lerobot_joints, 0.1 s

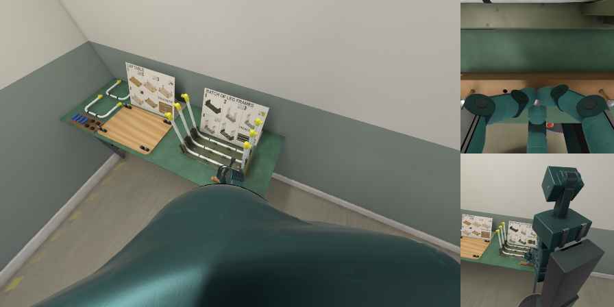R joints 18 -7 97 29 -61 130, 384 -50 44, 0 0 -100, -91 -41 0, 0, tips 0 -8 152, 7 4 152, -5 3 152. Torso joints 721. Base. Camera 95 -13 899, 48 -10 -87, -20 -98 0
{"j1.pos": 17.9, "j2.pos": -7.4, "j3.pos": 96.9, "j4.pos": 29.1, "j5.pos": -61.1, "j6.pos": 130.1, "grip.pos": 0, "thumb_x.pos": 0.0, "thumb_y.pos": -8.4, "thumb_z.pos": 151.5, "index_x.pos": 7.1, "index_y.pos": 4.1, "index_z.pos": 151.7, "middle_x.pos": -4.8, "middle_y.pos": 2.8, "middle_z.pos": 151.8, "t1.pos": 721.1, "forward.pos": 0.0, "left.pos": 0.0, "turn_left.pos": 0.0}

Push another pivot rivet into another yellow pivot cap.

{"j1.pos": 17.9, "j2.pos": -7.3, "j3.pos": 97.7, "j4.pos": 28.9, "j5.pos": -61.8, "j6.pos": 130.6, "grip.pos": 0, "thumb_x.pos": 0.0, "thumb_y.pos": 2.7, "thumb_z.pos": 145.2, "index_x.pos": -8.2, "index_y.pos": -4.5, "index_z.pos": 141.3, "middle_x.pos": 9.8, "middle_y.pos": -6.0, "middle_z.pos": 142.2, "t1.pos": 721.1, "forward.pos": 0.0, "left.pos": 0.0, "turn_left.pos": 0.0}
